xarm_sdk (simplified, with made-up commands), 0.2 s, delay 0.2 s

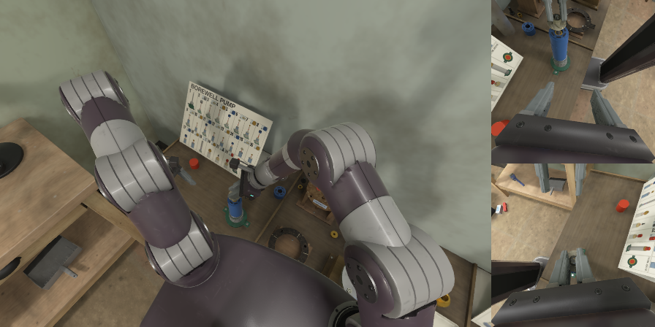R 308 211 229, -20 56 -81, 94 35 1, 16. L 248 366 220, 0 -59 -81, -100 -1 0, 70. Base. Head 24 56. Camera 7 32 924, 51 23 -83, 41 -91 0
right.set_servo_cartesian([308.2, 211.0, 228.8, 179.2, -36.1, 110.9])
right.set_gripper_position(144)
left.set_servo_cartesian([247.8, 366.1, 219.8, 179.7, -36.1, -89.3])
left.set_gripper_position(636)
base.move(0.0, 0.0, 0.0)
head.move(24.0, 56.0)

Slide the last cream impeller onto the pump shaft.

right.set_servo_cartesian([308.4, 210.5, 201.3, 179.1, -36.1, 110.9])
right.set_gripper_position(112)
base.move(0.0, 0.1, 0.0)
